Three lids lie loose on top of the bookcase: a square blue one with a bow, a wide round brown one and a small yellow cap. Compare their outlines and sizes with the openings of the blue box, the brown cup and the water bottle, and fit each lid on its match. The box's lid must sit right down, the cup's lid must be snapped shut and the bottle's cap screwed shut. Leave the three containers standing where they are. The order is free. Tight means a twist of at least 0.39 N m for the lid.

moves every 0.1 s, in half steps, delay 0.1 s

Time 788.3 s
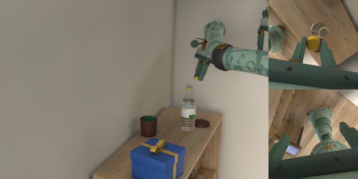C516 R638557578501600499594500533110e709512575 L572594601473596493473499596030e577556534

L510508494499500498500
hold
hold
L488502505
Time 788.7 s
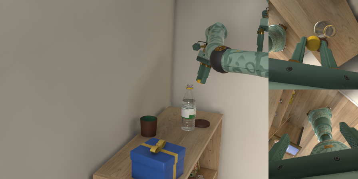C516 R638557578501600499594500533110e709512575 L573595600474596492473500596030e577556534

L475506516
L466510528
L461512531
L466514526
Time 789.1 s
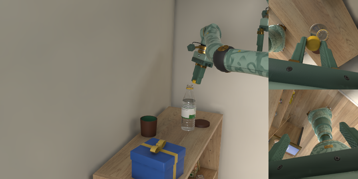C516 R638557578501600499594500533110e709512575 L567597605474596491473501596030e583556538

L475518518
L487520509
L495520503
L498524499
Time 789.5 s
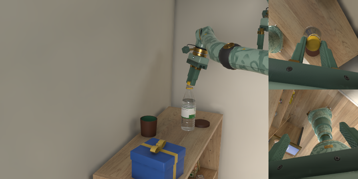C516 R638557578500600499594500533110e709512575 L564600608473596493473499596030e587555540

L496526499
hold
hold
hold
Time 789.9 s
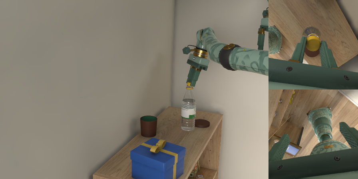C516 R638557578500600499594500533110e709512575 L564601608472596493473499596030e586556540

hold
L499508498
L501494498
L502470499500500500500
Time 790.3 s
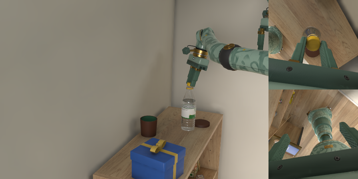C516 R638557578501600499594500533110e709512575 L564600608473596492473500596030e587555540

L510448494
L531452477
L549472461
L545502460499498498500
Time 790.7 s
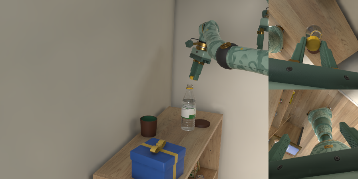C516 R638557578501600499594500533110e709512575 L569592604472596494474498596030e581555536

L532522471
L518522486
hold
hold
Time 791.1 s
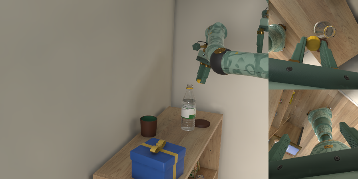C516 R638557578501600499594500533110e709512575 L573595600474596492473500596030e577558534

hold
L490500506
L478502515501500498500
L468504527501500496500
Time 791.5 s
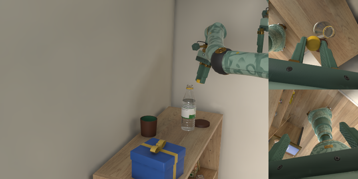C516 R638557578501600499594500533110e709512575 L571595602475596492472501596030e579558535

L460506533501502496500
L466512528502502499500
L475516518
L485514509502500501500
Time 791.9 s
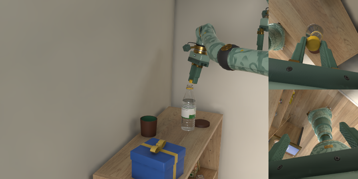C516 R638557578501600499594500533110e709512575 L565598607477597493473501596030e586555540

L495510503
L498506499503500497500
L496502499504500493500
L494502498503500488500
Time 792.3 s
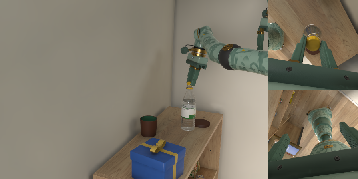C516 R638557578501600499594500533110e709512575 L563600608480598494473500596030e586555540

L497502497504500485500
L499502498506500483500
L499502498506500483500
L501504498504500485500
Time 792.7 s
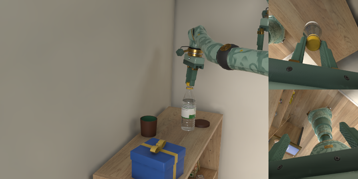C516 R638557578501600499594500533110e709512575 L563600608491600498473500596030e584555539

L501506498503500490500
L502506501
L502506501501500498500
hold
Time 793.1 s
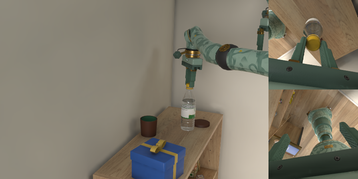C516 R638557578501600499594500533110e709512575 L563601608496600499473500596030e584555539

hold
hold
L500508500
L500510500500502500500
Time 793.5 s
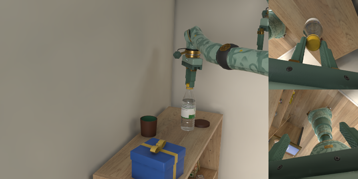C516 R638557578501600499594500533110e709512575 L563601608496600499473500596030e584555539

L500512500500516500500
L500512500500536500500
L500512500500554500500
L500512500500564500500
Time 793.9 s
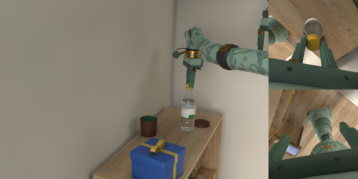C516 R638557578501600499594500533110e709512575 L563601608495600500501500600030e584556538

L500512500500570500500
L500512500500572500500
L500512500500572500500
L500512500498572499500
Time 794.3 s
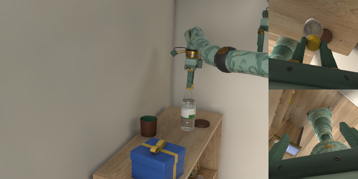C516 R638557578501600499594500533110e709512575 L563601608495600502544500590030e582558537

L500512500498572499500
L502512501500572500500
L502512501500572500500
L502512501501572498500e493504496
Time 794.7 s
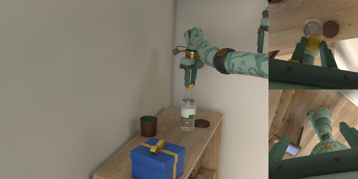C516 R638557578501600499594500533110e709512575 L563602608497600504586501551030e581559536

L502512501499572498500e497502495
L502512499498572499500e497504497
L502512499500574500500
L502512499501572498500
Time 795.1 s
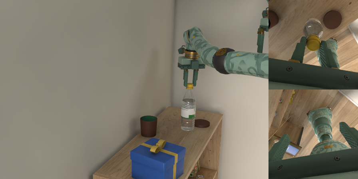C516 R638557578501600499594500533110e709512575 L563602608499600505600501501030e580558536

L502512499499560498500
L502510499498546499500
L502506499498528499500
L503500497499512498518
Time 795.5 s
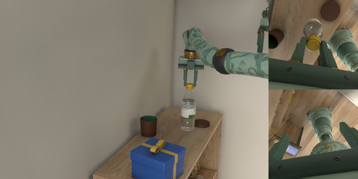C516 R638557578501600499594500533110e709512575 L563602608500600505597501474030e580558536

L503498497
hold
hold
hold
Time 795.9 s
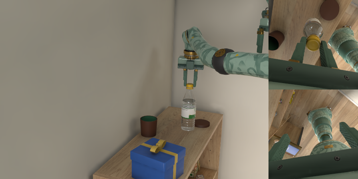C516 R638557578501600499594500533110e709512575 L564602608501600504596500473048e580558536

hold
L500498500500496500500
L500498500502480499500
L500498500507462498500
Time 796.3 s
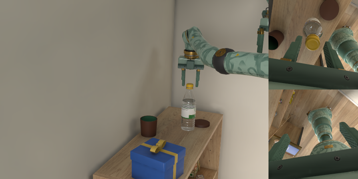C516 R638557578501600499594500533110e709512575 L564601608501600506598500482048e580559536

L499500498508442500500
L499500498508428500500
L498500499508422502500
L500500500508420502500
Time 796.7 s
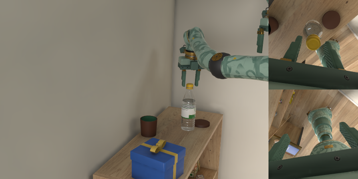C516 R638557578501600499594500533110e709512575 L563601608497599511597500526048e576562532

L501500498507420504500
L501498498507420504500
L501498498507420504500
L501498498505420505500
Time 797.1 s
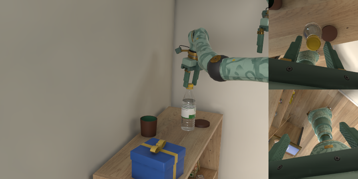C516 R638557578501600499594500533110e709512575 L563602608487599511566500575048e575563531

L500498500504420507500
L500500500502422507500e518482517
L501500498502422509500
L501498498502422509500
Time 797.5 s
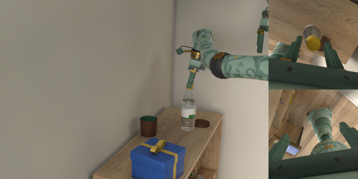C516 R638557578501600499594500533110e709512575 L563602608477597502508500600048e579560535

L501498498500432508500
L501498496498448508500
L501498496498468506500
L501498498499484502460
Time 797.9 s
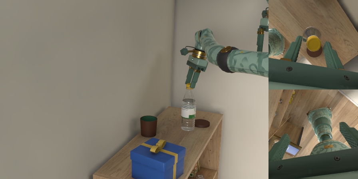C516 R638557578501600499594500533110e709512575 L563601607473596493476500597048e586557540

L500498500500494500460
L500500500500498500469
hold
hold
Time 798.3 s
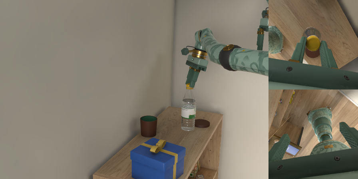C516 R638557578501600499594500533110e709512575 L563601608474596492473501596031e587556540

L500506500
L498512499502502501500
L498512499502518501500
L498512499500536500500
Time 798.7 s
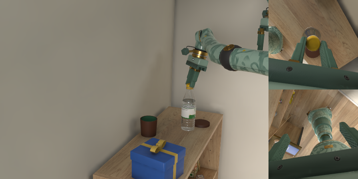C516 R638557578500600499594500533110e709512575 L563601607472596494481500598031e586557540

L498514501501552498500
L498514501501564498500
L498512501500570500500
L499512502502572501500
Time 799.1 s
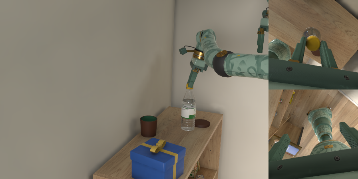C516 R638557578500600499594500533110e709512575 L563602608473596507526501597031e578562534

L499512502501572498500
L499512502501574498500
L499512502501574498500
L500512500501572498500
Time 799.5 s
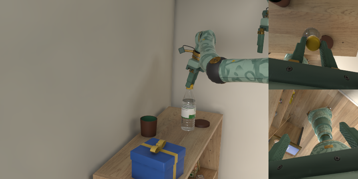C516 R638557578500600499594500533110e709512575 L563602608479596518566501575031e572566528

L499512502501572498500
L502512501501572498500
L502512501501572498500
L502512501499572498500
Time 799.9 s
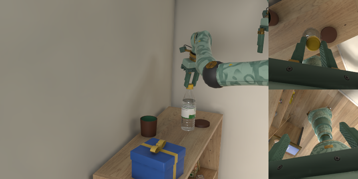C516 R638557578501600499594500533110e709512575 L563602608490596526594501533031e569568524

L502512501498574499500
L502512501499572498500
L502512501499560498500
L502512501498548499500
